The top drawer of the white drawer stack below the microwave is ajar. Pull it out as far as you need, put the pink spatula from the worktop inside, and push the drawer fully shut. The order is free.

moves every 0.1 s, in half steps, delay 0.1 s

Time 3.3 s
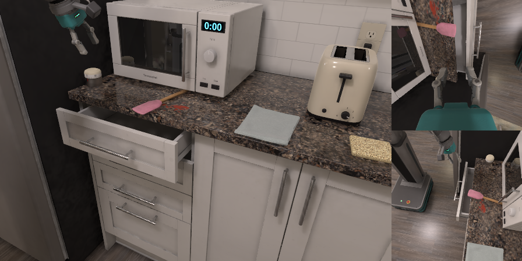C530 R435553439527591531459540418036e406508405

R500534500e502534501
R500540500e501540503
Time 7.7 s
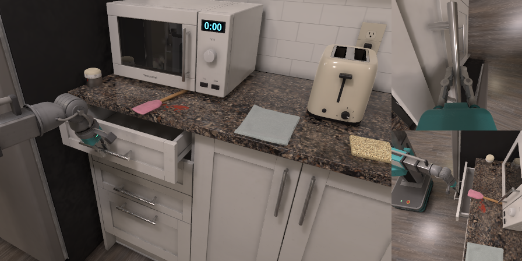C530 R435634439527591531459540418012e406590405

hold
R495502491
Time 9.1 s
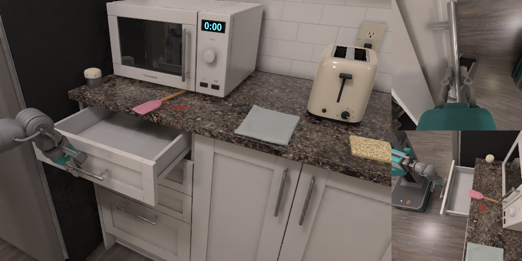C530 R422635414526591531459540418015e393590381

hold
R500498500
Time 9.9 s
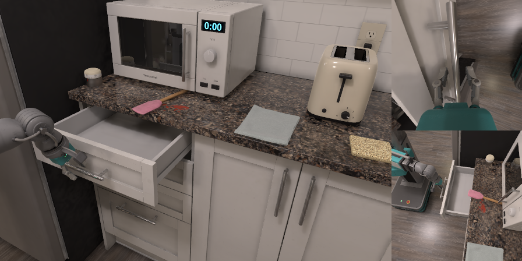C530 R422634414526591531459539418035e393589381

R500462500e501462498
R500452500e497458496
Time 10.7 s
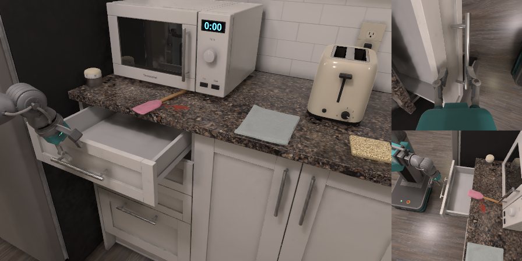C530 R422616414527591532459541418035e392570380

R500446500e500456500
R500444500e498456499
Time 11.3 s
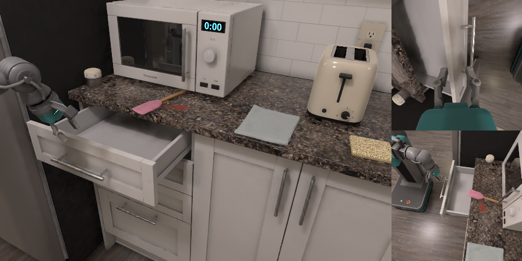C530 R422599414527591532459541418035e392555380

R500470500e503468504
hold
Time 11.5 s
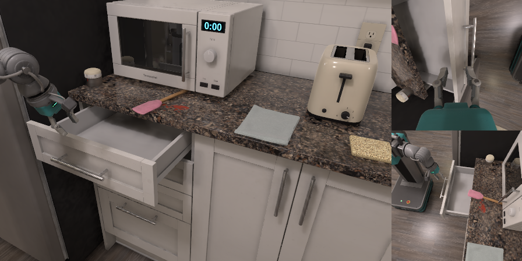C530 R422596414526591531459540418035e393551381

hold
hold
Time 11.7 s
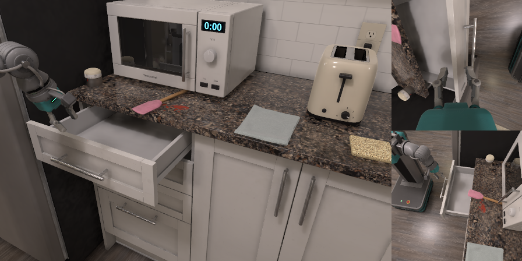C530 R422596414526591531459540418035e393551381

hold
R516500514496492498500
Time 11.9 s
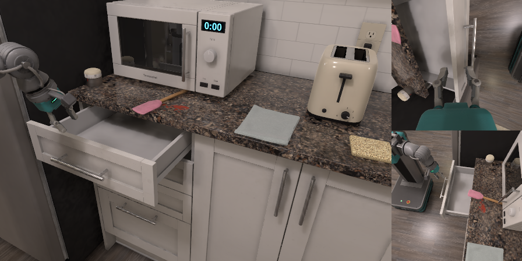C530 R422596415526591531459540418035e393551381

R531502532492482498500
R547504551488474497500
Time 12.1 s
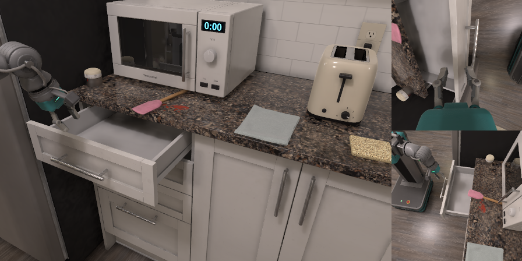C530 R425596418525592530465538414035e396551384

R554502559487468494500
R556502560487464494500
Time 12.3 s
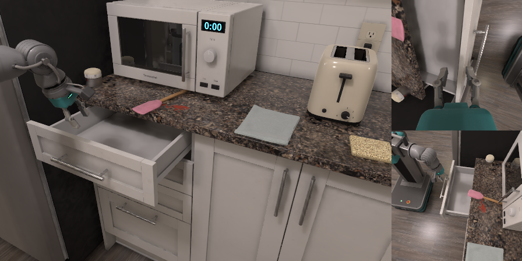C530 R433596426523593528479533408035e403551392

R556502560487464494500
R556502560488466492500
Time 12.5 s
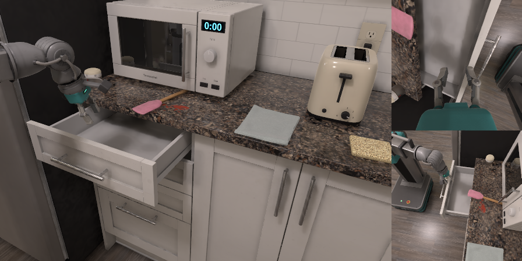C530 R437597431522594527489530405035e410551399

R557502562489466490500
R557502562489464490500
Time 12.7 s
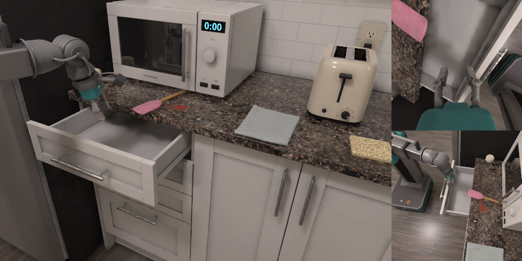C530 R443597437522594526502526403035e416551406

R556500560490464489500
R554500559493466488500
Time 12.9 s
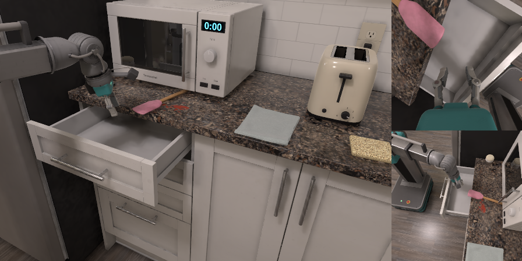C530 R451597446522594525520521404035e422551414

R554498559493466488500
R556498560493464488500
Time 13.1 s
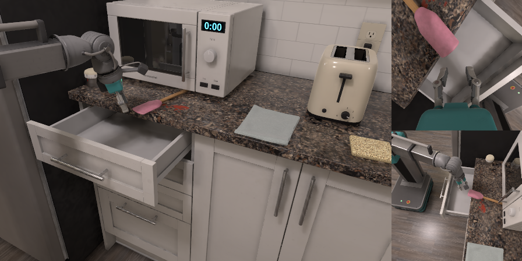C530 R457597452523594525533517407035e427551420

R556498560493466488500
R554496559495466487500
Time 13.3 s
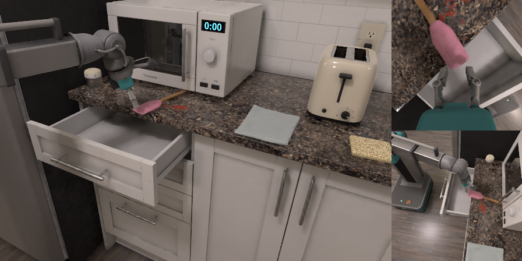C530 R461597457524594525543513411035e433551426

R552496558495466487500
R555496557496464485500
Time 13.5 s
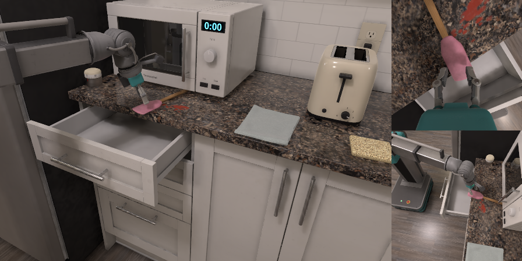C530 R468596465525593527558508419035e438551432

R553494556498466486500
R548494554500468487500
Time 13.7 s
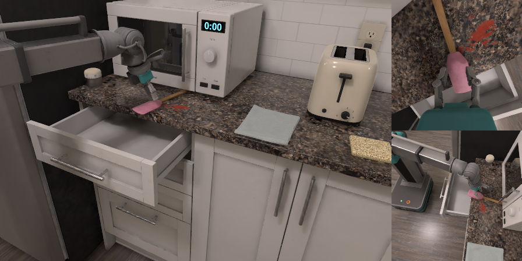C530 R473596470526592529566505425035e443551437

R542494546499472488500
R534496536500478491500
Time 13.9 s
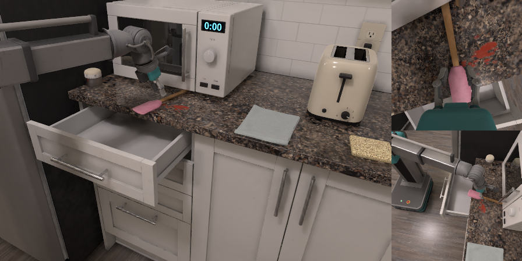C530 R478595475527591532574502432035e448551441

R524496525501484494500
R512498512500492496500
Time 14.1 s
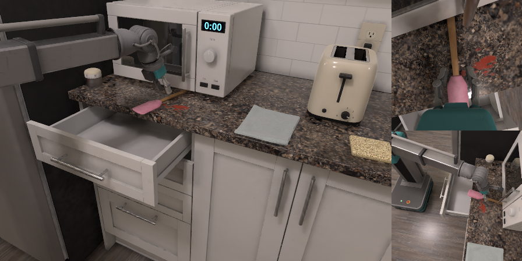C530 R480595478527590534578500437035e450551444

hold
hold
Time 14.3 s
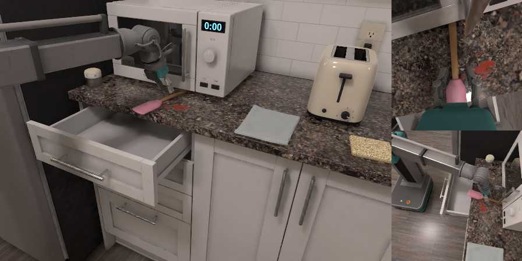C530 R481595479527590534579499438035e451551444

hold
R500504500
R500518500e500518500
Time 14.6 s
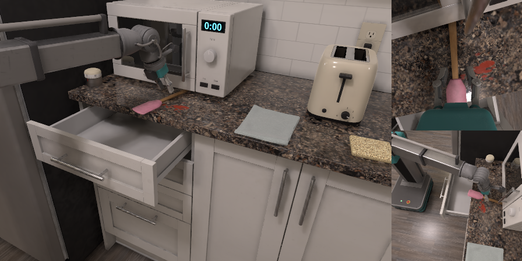C530 R481595479527590534578499438035e450551444

R500534500e500534500
R500542500e500542500
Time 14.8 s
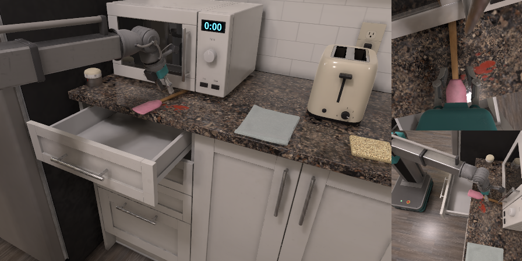C530 R481599479527590534578499438035e450555444

R500538500e500540500
R500526500e500526500
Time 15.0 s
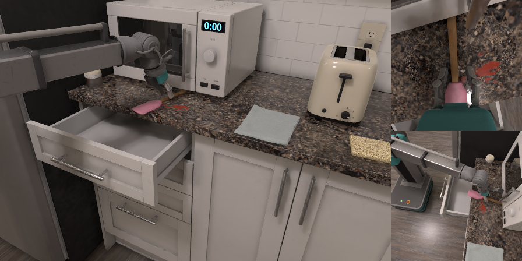C530 R481603479527590534578499438035e450559444

hold
hold
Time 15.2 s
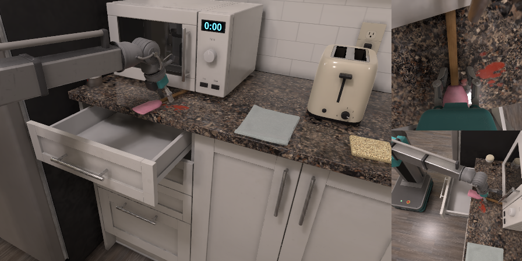C530 R481604479527590534578500438035e450561444

hold
hold
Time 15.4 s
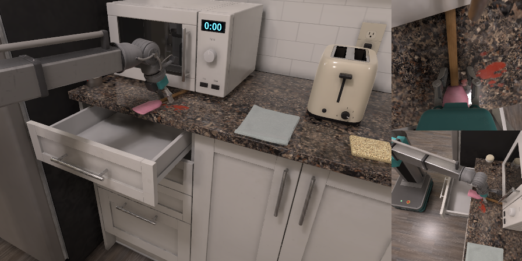C530 R481604479527590534578500438035e450560444

R500498500500500500466
hold
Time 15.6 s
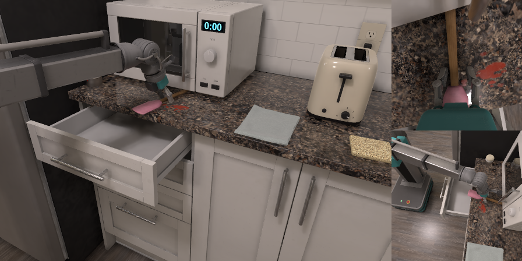C530 R481604479527590534578499438032e450560444

hold
hold
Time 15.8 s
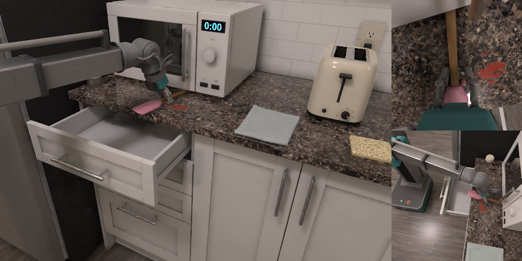C530 R481604479527590534578500438022e450560444

hold
hold
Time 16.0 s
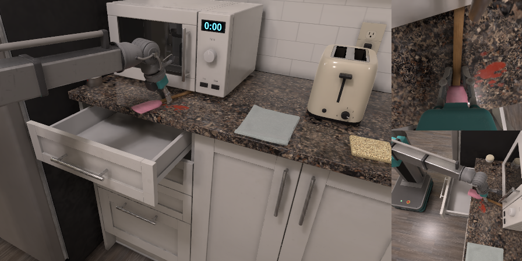C530 R481604479527590534578500438016e450560444

R501500498
R493500488
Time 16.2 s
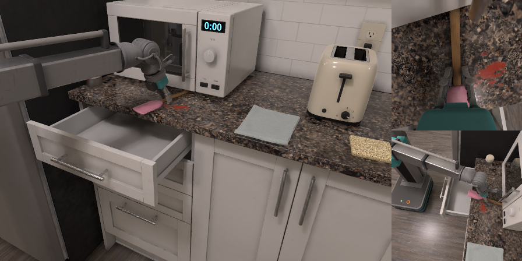C530 R481604479527590534578500438016e450560444

R481500475
R470500461
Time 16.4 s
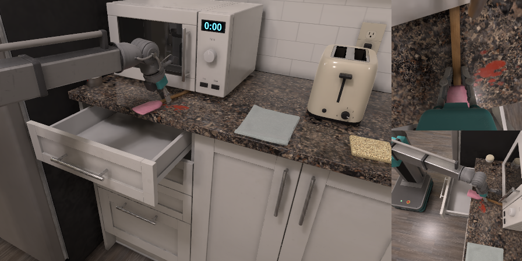C530 R479604476527590534578500438016e449560442

R464500454
R469502459
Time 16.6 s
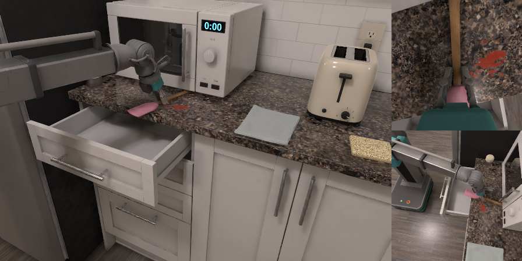C530 R475604472527590534578500438016e445560437

R478502472
R489502486
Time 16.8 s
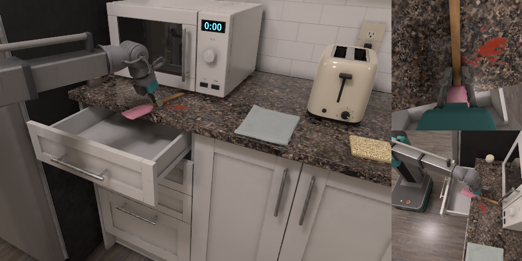C530 R473604468528590534578500438016e442560434

hold
hold
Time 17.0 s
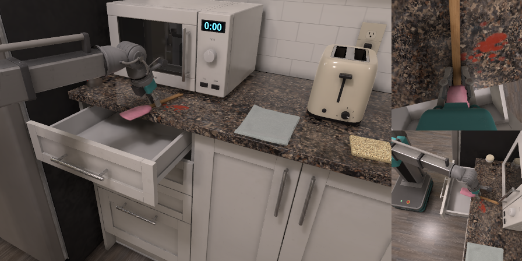C530 R472604468528590534578500438016e442560433

hold
R498498499
R498486499e500484500
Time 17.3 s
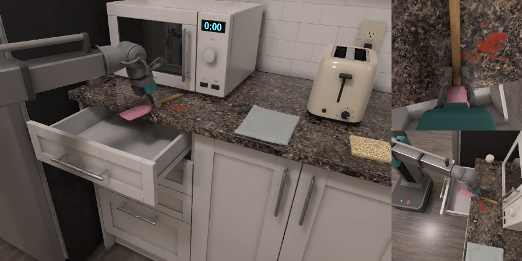C530 R472604468527590534578500438016e442560433

R500470500e502470501
R500464500e502466501
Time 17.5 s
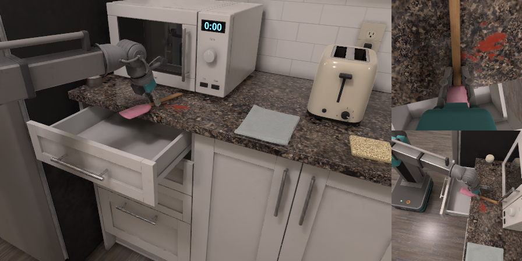C530 R472601468527590534578499438016e442557433

R502474501e502474501
hold
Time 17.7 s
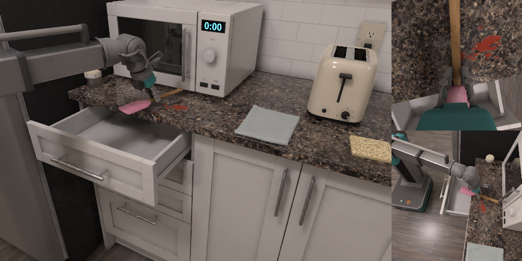C530 R472598468527590534578499438016e442554433

hold
hold
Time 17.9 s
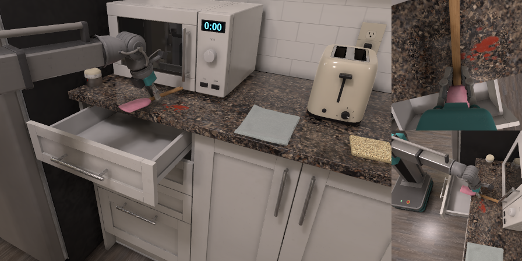C530 R472598468527590534578499438016e442554433

hold
R490500493502508501500
R482500487502518501500
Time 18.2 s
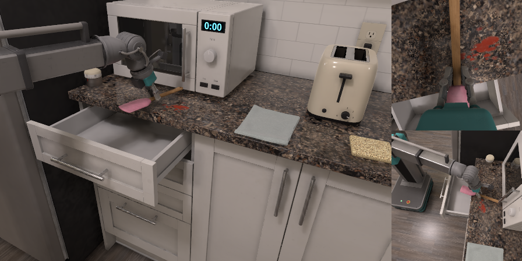C530 R472598468528590534577500436016e441554433

R474498481503528504500
R471500477503534504500
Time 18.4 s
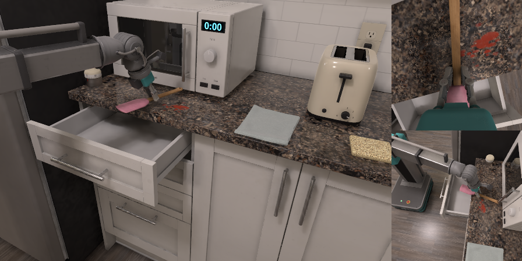C530 R470598466530590532572501431016e437554432

R467500476503536504500
R467498476504536502500
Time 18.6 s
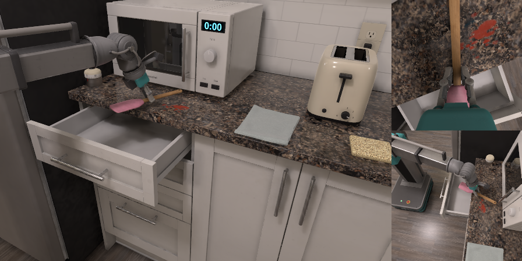C530 R465598463533590528560503420016e433554430

R467498476504536502500
R467500476504536502500
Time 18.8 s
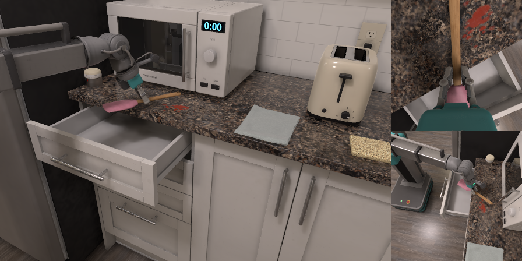C530 R463598461536590526551504414016e428554429

R467500476504536502500
R467500476505536503500
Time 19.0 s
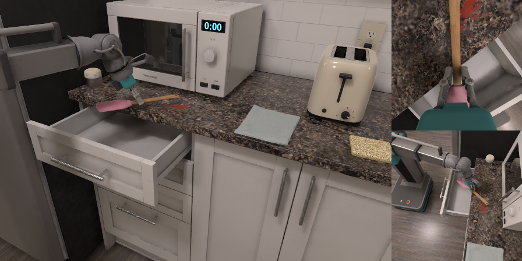C530 R458598457539590521536506407016e424554428

R467500476505536503500
R467498476504536502500
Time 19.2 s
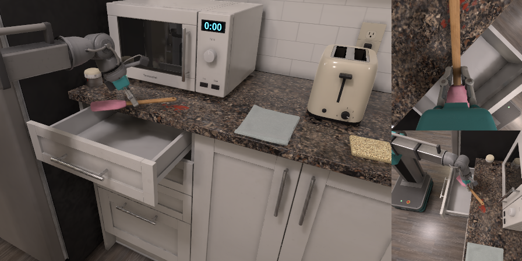C530 R456598455540590518526508404016e419554427

R467498476504536502500
R467500476504536500500
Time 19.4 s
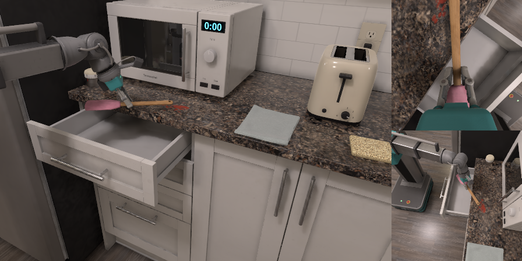C530 R451598452542590513509510401016e415554426

R470500479504532500500
R474500481504528500500
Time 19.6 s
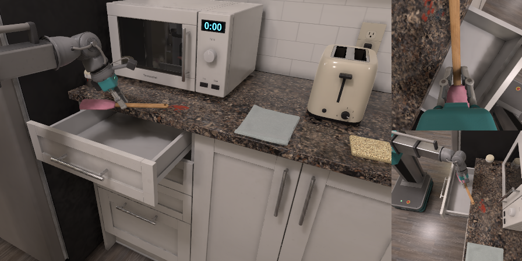C530 R448598450544589509497512401016e412554425

R481498484502524501500
R485498489502518501500
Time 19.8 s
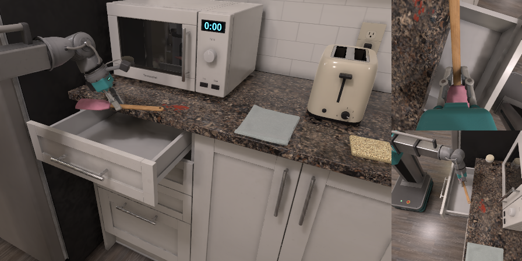C530 R446597448545589506488513402016e409554425

hold
R496500498
